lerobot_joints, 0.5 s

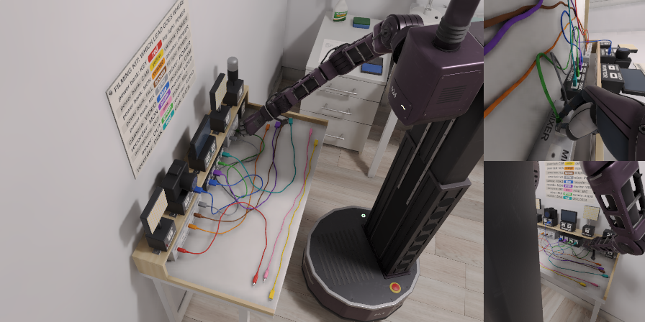R joints 8 41 -34 70 -7 -6 -6, 501 -337 824, 57 -47 -68, 64 77 1, 0, tips 10 29 104, 15 46 106, 6 37 53, -8 35 48, -17 31 46. Torso joints 824. Base. Camera 717 762 2048, -12 -61 -78, -98 20 0
{"j1.pos": 7.9, "j2.pos": 41.3, "j3.pos": -33.5, "j4.pos": 70.1, "j5.pos": -6.7, "j6.pos": -5.6, "j7.pos": -6.3, "grip.pos": 0, "thumb_x.pos": 10.4, "thumb_y.pos": 29.1, "thumb_z.pos": 104.1, "index_x.pos": 15.1, "index_y.pos": 46.2, "index_z.pos": 105.6, "middle_x.pos": 5.5, "middle_y.pos": 36.9, "middle_z.pos": 52.9, "ring_x.pos": -8.4, "ring_y.pos": 35.1, "ring_z.pos": 48.4, "little_x.pos": -16.7, "little_y.pos": 30.9, "little_z.pos": 46.5, "t1.pos": 824.2, "forward.pos": 0.0, "left.pos": 0.0, "turn_left.pos": 0.0}

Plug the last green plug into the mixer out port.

{"j1.pos": 11.3, "j2.pos": 43.4, "j3.pos": -38.5, "j4.pos": 66.1, "j5.pos": -4.9, "j6.pos": 0.8, "j7.pos": -5.3, "grip.pos": 0, "thumb_x.pos": 16.2, "thumb_y.pos": 57.3, "thumb_z.pos": 90.6, "index_x.pos": 19.3, "index_y.pos": 19.9, "index_z.pos": 90.5, "middle_x.pos": 5.6, "middle_y.pos": 36.4, "middle_z.pos": 57.0, "ring_x.pos": -8.3, "ring_y.pos": 34.6, "ring_z.pos": 50.7, "little_x.pos": -16.9, "little_y.pos": 32.2, "little_z.pos": 46.9, "t1.pos": 824.2, "forward.pos": 0.1, "left.pos": -0.1, "turn_left.pos": 0.0}
